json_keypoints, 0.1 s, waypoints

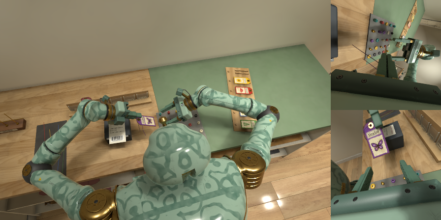R 444 -51 141, 2 83 -56, 99 -9 -11, 68. L 460 67 178, -1 -82 -58, -1 -58 82, 1. Base. Camera 20 85 964, 48 -15 -86, -27 -96 2
{"right": {"points": [441.6, -150.7, 207.9, 400.1, -47.1, 145.7, 486.9, -55.0, 136.4]}, "left": {"points": [461.3, 164.7, 247.8, 460.2, 60.6, 187.1, 460.3, 72.9, 169.8]}, "base": [0.0, 0.0, 0.000]}

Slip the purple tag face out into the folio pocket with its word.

{"right": {"points": [452.3, -183.4, 213.5, 417.3, -80.4, 146.6, 496.0, -108.3, 119.9]}, "left": {"points": [474.7, 177.3, 291.0, 468.1, 76.7, 225.2, 469.9, 88.9, 209.5]}}
